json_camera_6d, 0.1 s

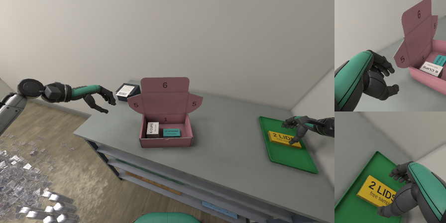R 567 103 571, 2 68 73, 31 -70 64, 77, tips 15 1 125, 21 94 126, 4 93 125, -13 93 122, -27 91 108. L -243 -21 510, 42 62 66, -48 77 -42, 28, tips 15 -25 125, 21 -68 125, 4 -69 126, -12 -69 122, -27 -71 109. Base. Head 0 40. Camera 533, 0 -71 -70
{"right": {"position": [0.567, 0.103, 0.571], "rotation": [-0.951, -0.215, 0.221, 0.308, -0.699, 0.645], "gripper": 0.077, "thumb": [0.015, 0.001, 0.125], "index": [0.021, 0.094, 0.126], "middle": [0.004, 0.093, 0.125], "ring": [-0.013, 0.093, 0.122], "little": [-0.027, 0.091, 0.108]}, "left": {"position": [-0.243, -0.021, 0.510], "rotation": [0.771, 0.138, -0.621, -0.476, 0.774, -0.418], "gripper": 0.028, "thumb": [0.015, -0.025, 0.125], "index": [0.021, -0.068, 0.125], "middle": [0.004, -0.069, 0.126], "ring": [-0.012, -0.069, 0.122], "little": [-0.027, -0.071, 0.109]}, "base": [0.000, 0.000, 0.000], "head": [0.006, 0.704]}

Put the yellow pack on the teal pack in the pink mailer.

{"right": {"position": [0.567, 0.122, 0.589], "rotation": [-0.950, -0.218, 0.225, 0.313, -0.699, 0.644], "gripper": 0.074, "thumb": [0.015, 0.005, 0.125], "index": [0.021, 0.092, 0.125], "middle": [0.004, 0.092, 0.125], "ring": [-0.013, 0.093, 0.122], "little": [-0.028, 0.095, 0.107]}, "left": {"position": [-0.244, -0.021, 0.509], "rotation": [0.771, 0.138, -0.621, -0.476, 0.774, -0.418], "gripper": 0.028, "thumb": [0.015, -0.025, 0.125], "index": [0.021, -0.068, 0.125], "middle": [0.004, -0.069, 0.125], "ring": [-0.012, -0.069, 0.122], "little": [-0.027, -0.070, 0.109]}, "base": [0.000, 0.000, 0.000], "head": [0.009, 0.704]}
